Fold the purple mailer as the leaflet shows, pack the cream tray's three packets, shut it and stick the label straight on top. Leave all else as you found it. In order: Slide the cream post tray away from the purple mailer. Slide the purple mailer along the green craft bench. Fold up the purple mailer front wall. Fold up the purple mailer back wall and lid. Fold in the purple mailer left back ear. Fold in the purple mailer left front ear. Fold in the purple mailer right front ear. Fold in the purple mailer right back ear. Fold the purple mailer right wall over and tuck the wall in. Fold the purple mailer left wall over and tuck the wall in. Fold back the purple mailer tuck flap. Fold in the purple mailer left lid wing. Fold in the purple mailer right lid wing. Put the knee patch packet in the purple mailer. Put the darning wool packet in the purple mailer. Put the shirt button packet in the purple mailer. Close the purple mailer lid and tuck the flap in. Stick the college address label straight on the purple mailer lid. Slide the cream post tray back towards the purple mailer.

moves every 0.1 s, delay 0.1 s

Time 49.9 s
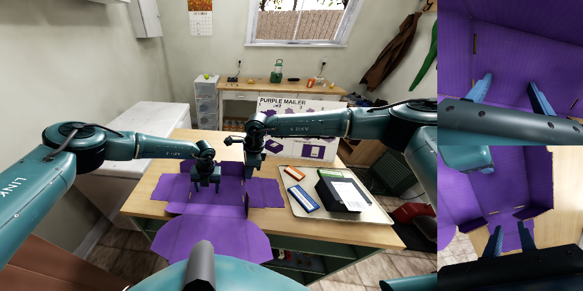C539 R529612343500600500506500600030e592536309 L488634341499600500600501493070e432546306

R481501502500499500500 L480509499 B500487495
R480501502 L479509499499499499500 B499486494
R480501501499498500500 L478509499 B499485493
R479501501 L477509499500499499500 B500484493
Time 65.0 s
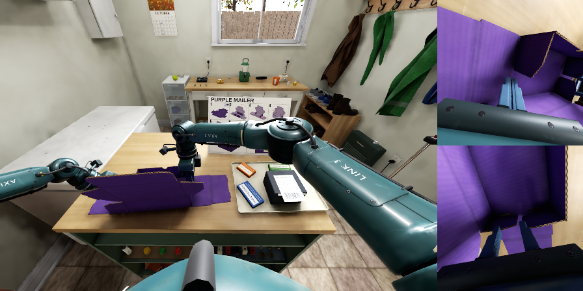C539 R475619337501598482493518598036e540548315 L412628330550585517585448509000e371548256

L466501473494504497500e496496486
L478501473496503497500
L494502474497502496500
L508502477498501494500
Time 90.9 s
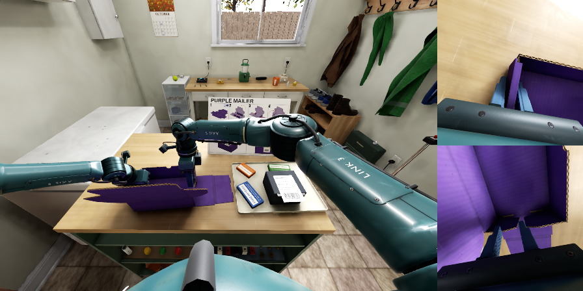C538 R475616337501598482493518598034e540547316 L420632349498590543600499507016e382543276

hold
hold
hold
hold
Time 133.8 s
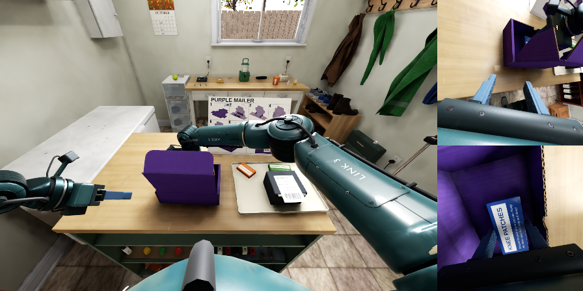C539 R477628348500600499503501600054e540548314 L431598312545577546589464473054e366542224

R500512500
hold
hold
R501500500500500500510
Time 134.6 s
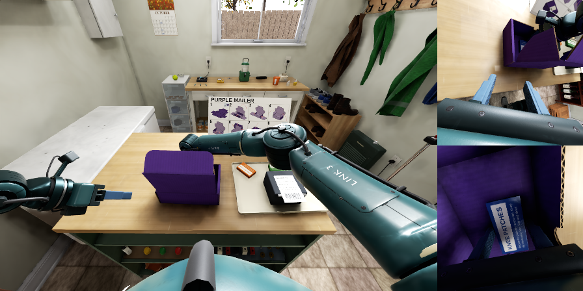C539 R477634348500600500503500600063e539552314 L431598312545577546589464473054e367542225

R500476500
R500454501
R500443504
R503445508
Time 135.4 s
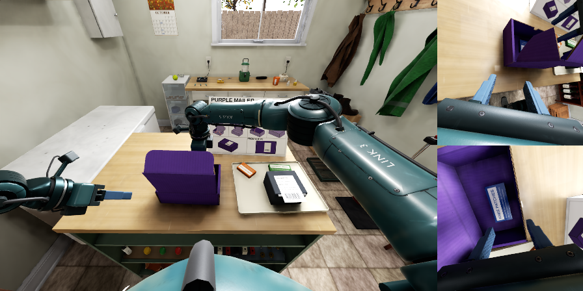C539 R488607355500600500504500600063e548537316 L431598312545577546589464473054e367542224

R574504510e561493497
R575504509500501500500
R574504510499502500500
R575504510
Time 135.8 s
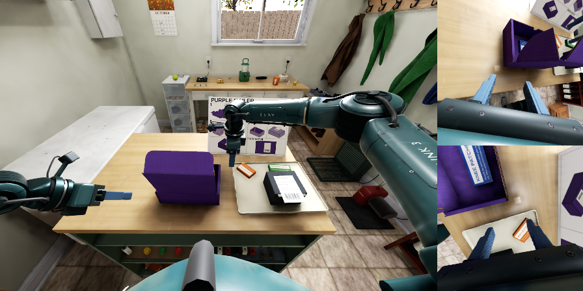C539 R519608360499600500505500600063e573535315 L431598312545577546589464473054e367542225

R574504510500501499500
R574504510500501499500
R574504510
R574504510500501500500e532502481
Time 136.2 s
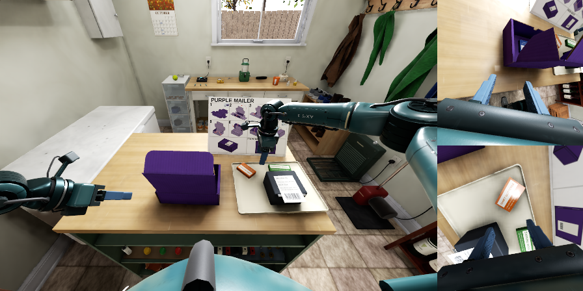C539 R550610364500600500507500600063e594536308 L431598312545577546589464473054e367542225

R575504510500502500500e528502481
R569503509e521503485
R545502505
R516501502
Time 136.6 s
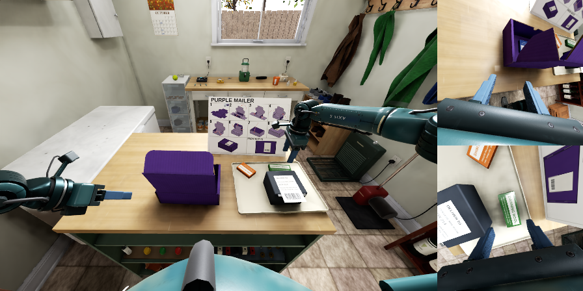C539 R580611368499600500509500600063e606537300 L431598312545577546589464473054e366542225

hold
hold
hold
hold
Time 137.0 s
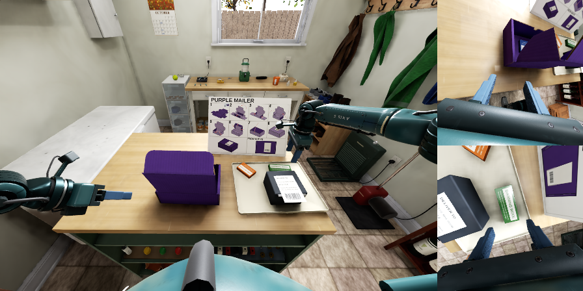C539 R581611368500600500509500600063e607537300 L431598312545577546589464473054e367542225

R487510499500499500500
R476520499
R480529499500499499500
R493532500
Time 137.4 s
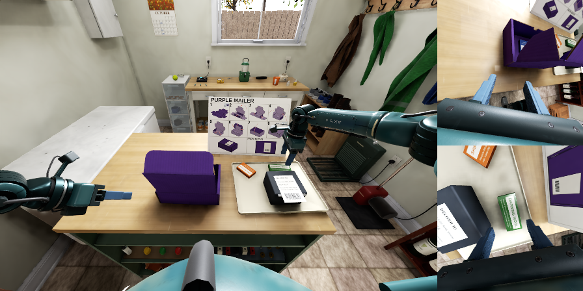C539 R575617368500600500508500600063e605539301 L431598312545577546589464473054e367542225

R500533500
R501529500
R500524500
R500520500
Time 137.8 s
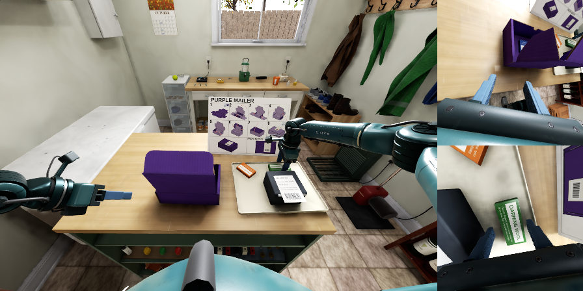C539 R574630367500600500508500600063e602545303 L431598312545577546589464473054e366542225

R500511501
R500504500
hold
hold
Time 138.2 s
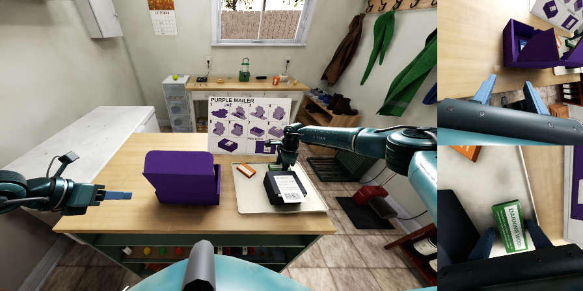C539 R574634368500600500508500600063e600548304 L431598312545577546589464473054e367542225

R500500500500500500470
hold
hold
hold
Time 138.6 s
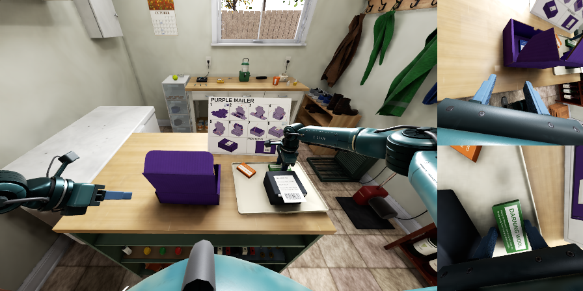C539 R574634367500600500508500600049e600548304 L431598312545577546589464473054e367542225

hold
hold
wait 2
R500476500
R498454500
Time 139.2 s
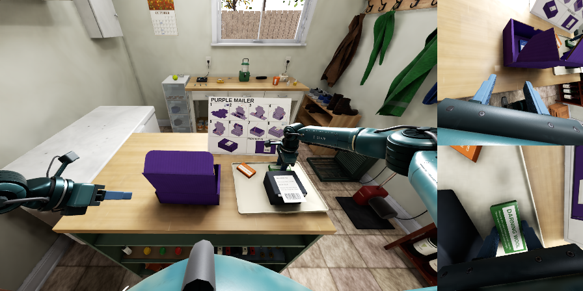C539 R574634367500600500508500600043e600548304 L431598312545577546589464473054e367542225

R487449498
R471463494
R451476492500499500500e487484508
R436488490e476490515
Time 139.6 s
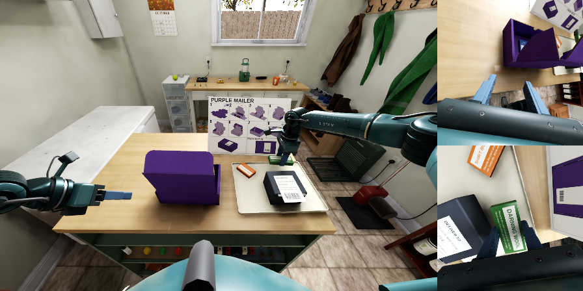C539 R568616367500600500508500600043e602539303 L431598312545577546589464473054e366542225

R427493488499499500500e467492518
R426494488499499501500
R428493488500499501500
R427493488
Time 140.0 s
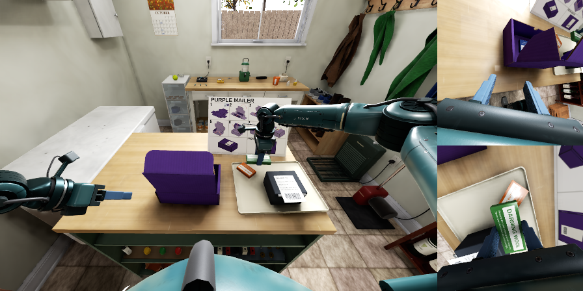C539 R540612362500600500506500600043e590535310 L431598312545577545589464473054e367542225

R427494488500499500500
R427494488500499500500
R427493488500498500500
R429494488
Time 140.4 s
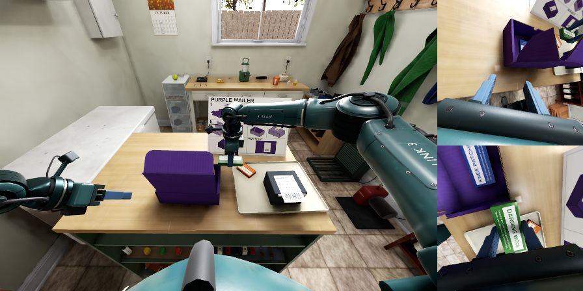C539 R509609357500600500505500600043e569535316 L431598312545577546589464473054e367542224

R431498488
R438503489
R462503494
R487501498501500501500
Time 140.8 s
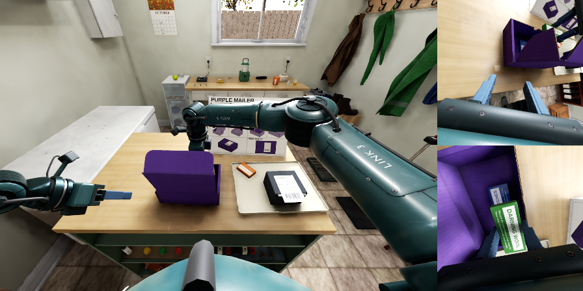C539 R481608352501600499503501600043e544538316 L431598312545577546589464473054e367542225

hold
hold
R500500501
hold
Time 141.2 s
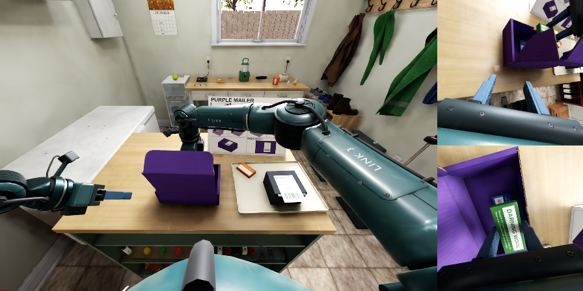C539 R477608351500600500504500600043e541538315 L431598312545577546589464473054e366542225

R500508497
R501522490e501505501
R501536489
R501543493
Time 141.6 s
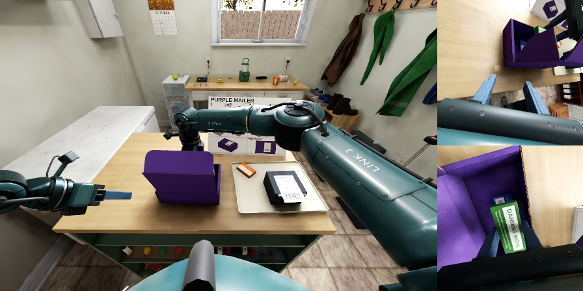C539 R477613350500600500503500600043e542540315 L431598312545577546589464473054e366542224

R500541498
R500532501
R500519500
R500507500
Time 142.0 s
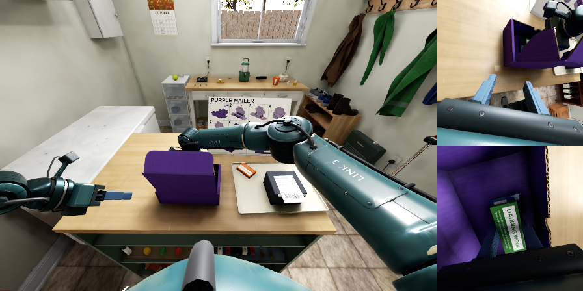C539 R477629348500600500503500600043e540549314 L431598312545577546589464473054e367542224

hold
hold
R500501500500500500511
hold
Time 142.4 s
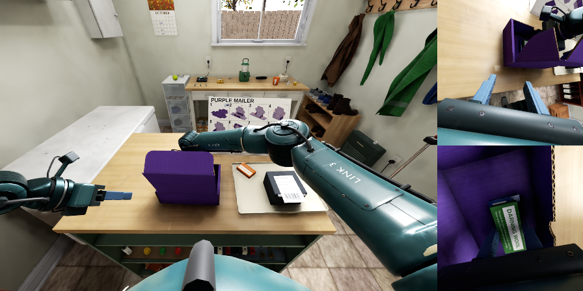C539 R477631348500600500503500600043e539550314 L431598312545577546589464473054e367542225

hold
hold
R500487500
R500465500
